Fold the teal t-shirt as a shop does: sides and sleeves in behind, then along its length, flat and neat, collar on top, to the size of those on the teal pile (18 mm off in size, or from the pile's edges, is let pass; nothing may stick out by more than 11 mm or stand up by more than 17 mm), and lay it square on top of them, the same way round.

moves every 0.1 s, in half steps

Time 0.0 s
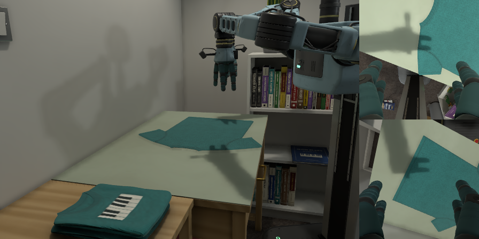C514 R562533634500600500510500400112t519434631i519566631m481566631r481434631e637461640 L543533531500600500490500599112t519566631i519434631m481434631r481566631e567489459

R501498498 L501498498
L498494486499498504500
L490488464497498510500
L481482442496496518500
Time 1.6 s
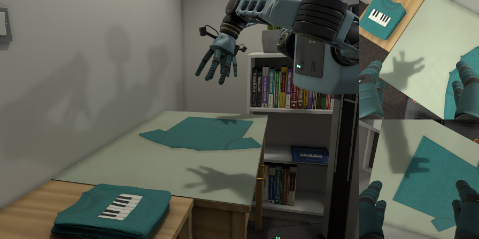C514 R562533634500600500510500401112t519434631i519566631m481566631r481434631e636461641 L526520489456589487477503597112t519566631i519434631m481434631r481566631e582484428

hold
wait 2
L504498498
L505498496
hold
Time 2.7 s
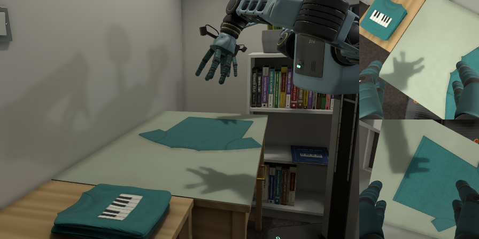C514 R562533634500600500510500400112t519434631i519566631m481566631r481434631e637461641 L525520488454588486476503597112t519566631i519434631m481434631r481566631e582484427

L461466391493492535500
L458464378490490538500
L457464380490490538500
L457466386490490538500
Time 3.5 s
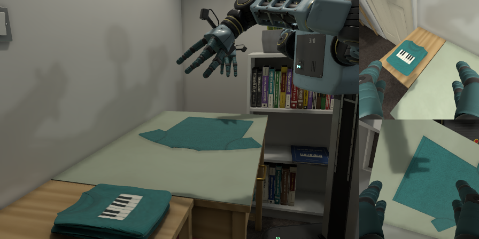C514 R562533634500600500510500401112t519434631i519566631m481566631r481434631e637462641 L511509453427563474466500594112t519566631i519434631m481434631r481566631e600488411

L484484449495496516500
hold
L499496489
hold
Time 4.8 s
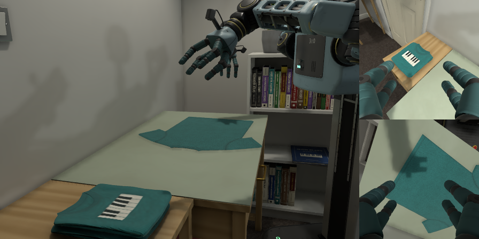C514 R561534628500600500522500403073t519456631i519546631m481546631r481454631e634463642 L514511450429562466452493587073t519544631i519454631m481454631r481545631e600489410

R495508461499474502500t500511500i500489500m500489500r500511500 L537522524516472495500t500488500i500511500m500511500r500489500
R495510458499474502500t500512500i500489500m500489500r500511500 L540524524518472494500t500488500i500511500m500511500r500489500
R493510457499472502500t500512500i500488500m500488500r500512500 L542524525519470495500t500488500i500512500m500512500r500488500
R494510455500472500500t500505500i500488500m500488500r500512500 L543524526521468493500t500495500i500512500m500512500r500488500
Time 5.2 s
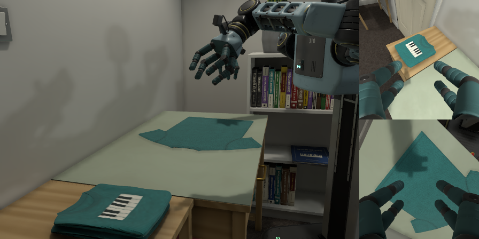C514 R560536622500600500536500407046t519471631i519533632m481533632r481467632e631464643 L520515454436567462439486578045t519529631i519467631m481467631r481533631e597489412

R494510452500470500500t500505500i500495500m500495500r500505500 L545526527521466493500t500495500i500505500m500505500r500495500
R494510452500468500500t500501499i500498499m500498499r500502499 L546528528521466493500t500499500i500502500m500502500
R493510451499468502500t500507499i500492498m500492498r500508498 L546528528521466493500t500494499i500507498m500507498r500493498e478498516
R494510449499468502500t500501500i500498500m500498500r500502500 L548528530522464494500t500499500i500502500m500502500r500498500e480488520
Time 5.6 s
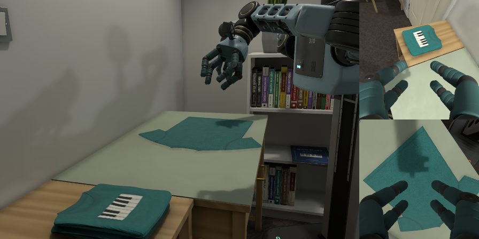C514 R558538614500600501552501414034t519476631i519526631m481526631r481474631e626466645 L527519459446574459425480563034t519524631i519474631m481474631r481526631e593489415

R492510448499468502500t500505499i500492498m500492498r500508498 L548528530523464493500t500495499i500508498m500508498r500492498e484482518
R492512448500466500500t500498500i500501500m500501500r500499500 L551530529523462493500t500502500i500500501m500500501r500501500e488478516
R493512447500466500500 L551530529523462493500t500502500i500499500m500499500e491474515
R492512445498466499500 L551530529523462493500e492476514
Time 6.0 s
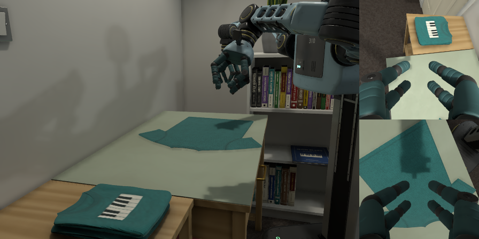C514 R557540606500600501567501425030t519477631i519523630m481523630r481477630e619469647 L535524464457580459413476544030t519523631i519478631m481478631r481523630e591486417

R492512445497464500500i500501501m500501501r500499501 L551530529523462493500e493478512
R492512445497464500500 L551530529525462491500e496478512
R493512447499464502500 L551532529525462491500e497480510
R493512447499466502500 L552530531525462491500e497488508
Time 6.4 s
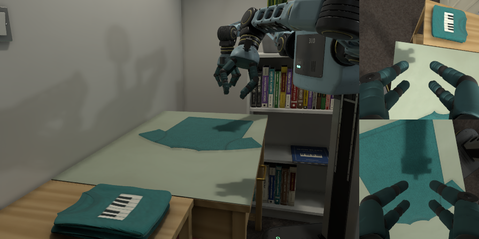C514 R555542597500600500580500440032t519476631i519524631m481524631r481476631e611471647 L543529469469587462406475522032t519524631i519476631m481476631r481524631e590482419

R493512447500466500500 L552530531523462493500e496498502
R492512445500466500500 L551530529523462493500
R492512445500466500500 L549532528525462494500
R491510447497466500500 L549532528523464493500
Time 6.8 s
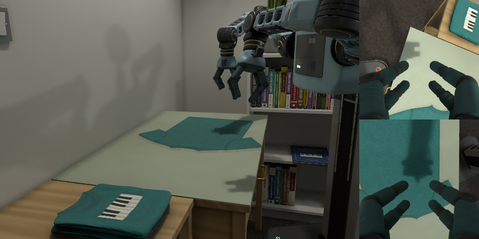C514 R554544589500600501590500456032t519476631i519524631m481524631r481476631e603467643 L551535474479592468403477498032t519524631i519476631m481476631r481524631e590482420

R492510448497466500500 L549530528523464493500
R494510449497468500500 L548528527523466493500
R495512451499468502500 L548528527523466493500
R494510452499470502500 L546526526522466494500
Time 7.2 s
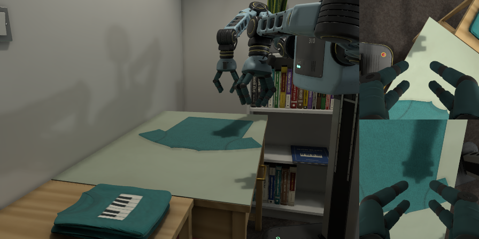C514 R552546581500600501596500473032t519476631i519524631m481524631r481476631e596463637 L559540479488597477404482477032t519524631i519476631m481476631r481524631e590485419

R494510452499470502500 L544526524521468493500
R493510457498472499500 L543526523521470493500
R495510458498474499500 L540524521519470495500
R495508461500474500500 L538524522519472495500
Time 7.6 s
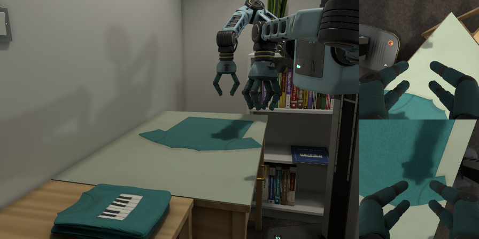C514 R551547574500600501599500489032t519476631i519524631m481524631r481476631e589461632 L566544483494599486410489459032t519524631i519476631m481476631r481524631e591488417

R495506464499476502500 L537522521516474495500
R496506466499478502500e470506479 L535520520516476495500
R496506469499480502500e471512485 L532518517514478495500
R497506472500480500500e471516488 L531516516514480495500
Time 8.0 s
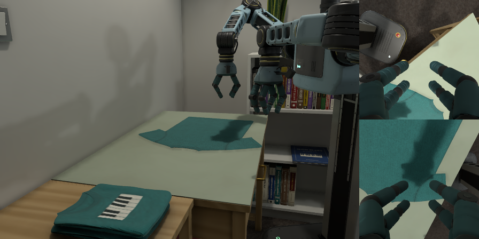C514 R550549568500600501600500502032t519476631i519524631m481524631r481476631e585461628 L571547486498600495416495446032t519524631i519476631m481476631r481524631e592490415

R498506473498482499500e473516489 L526514515511482496500
R499504482e482512494 L518510509510486497500
Re490508497
R501500496499498502500
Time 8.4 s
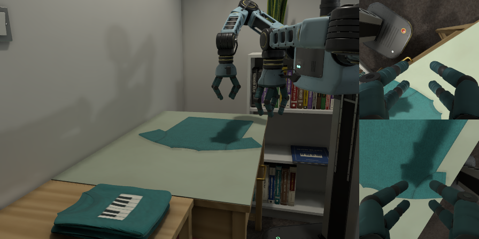C514 R549549565501600500600499510032t519476631i519524631m481524631r481476631e582463626 L574549488500600500421500438032t519524631i519476631m481476631r481524631e593492414

L503500502500500500500
hold
hold
hold
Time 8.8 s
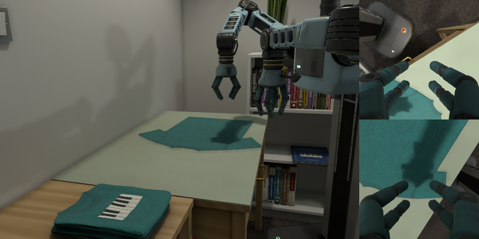C514 R549550564500600500599500510032t519476631i519524631m481524631r481476631e581463626 L574550488500600500421500438032t519524631i519476631m481476631r481524631e593492414

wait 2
R503498502
hold
L502500501
hold
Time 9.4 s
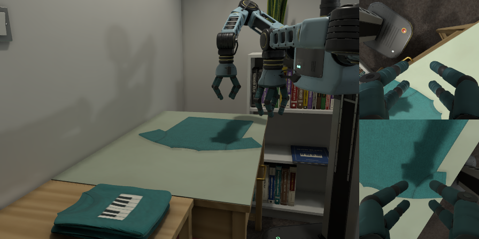C514 R549549565500600500599500510032t519476631i519524631m481524631r481476631e582463627 L574550488500600500421500438032t519524631i519476631m481476631r481524631e593492414

hold
B500499496
B499496486
B498491471
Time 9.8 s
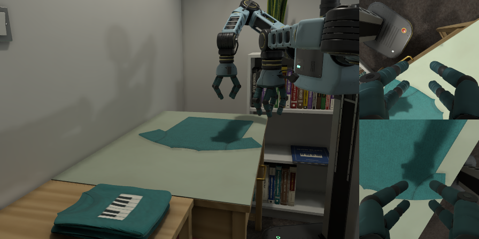C514 R550549568500600500600500507032t519476631i519524631m481524631r481476631e583463628 L573550491500600500420500441032t519524631i519476631m481476631r481524631e591492416

L502498504 B497486457
B496482445
B495480435
B495478429
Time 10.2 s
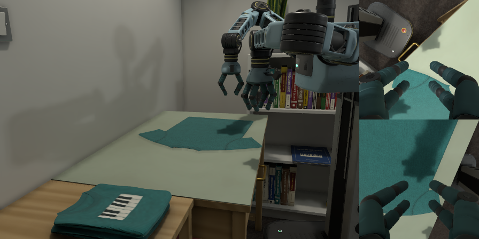C514 R560549592500600500600500490032t519476631i519524631m481524631r481476631e601463644 L569550512500600500411500455032t519524631i519476631m481476631r481524631e575492433

B495478427
B494478428
B494479433
B496481441
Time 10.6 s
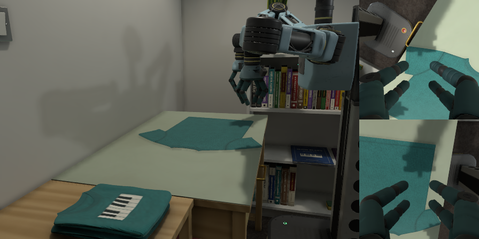C514 R576549618500600500595500470032t519476631i519524631m481524631r481476631e628463660 L569550538500600500403500475032t519524631i519476631m481476631r481524631e559492459

B497485452
B498490465
B499494480
hold
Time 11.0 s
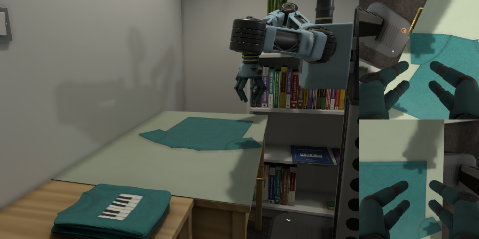C514 R585549628500600500592500461032t519476631i519524631m481524631r481476631e643463666 L571550549500600500401500484032t519524631i519476631m481476631r481524631e552492474

hold
hold
hold
hold
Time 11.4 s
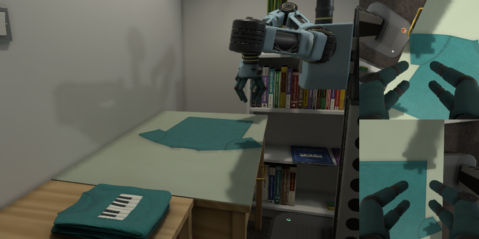C514 R585549627500600500592500462032t519476631i519524631m481524631r481476631e643463667 L570550548500600500401500483032t519524631i519476631m481476631r481524631e552492474

R503514500 L503514500
R503532500e487518507 L503530500
R503550500e481532515 L504550498
R504560501e476536514 L506562499500502500500
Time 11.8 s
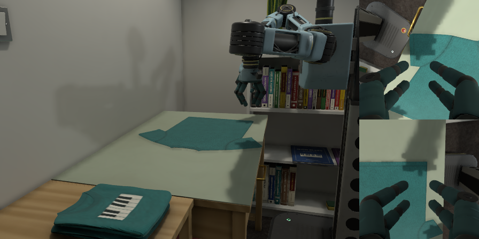C514 R585555627500600500592500462032t519476631i519524631m481524631r481476631e641465667 L570555548500600500401500483032t519524631i519476631m481476631r481524631e551493475

R504570501e470532509 L506570499
R504576501 L506576499
R504582501 L506582499
R506584502 L506584499
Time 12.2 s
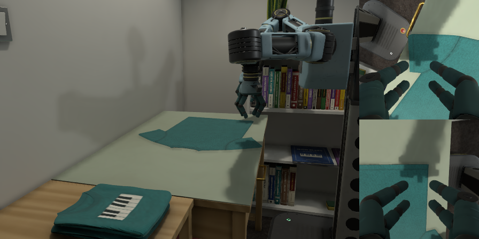C514 R585567628500600500592500462032t519476631i519524631m481524631r481476631e636470668 L571567548500600500401500484032t519524631i519476631m481476631r481524631e550499476

R506586502 L506586499500502500500
R507584501 L506584499
R507580501 L506580499
R506574499 L506572499502502501500
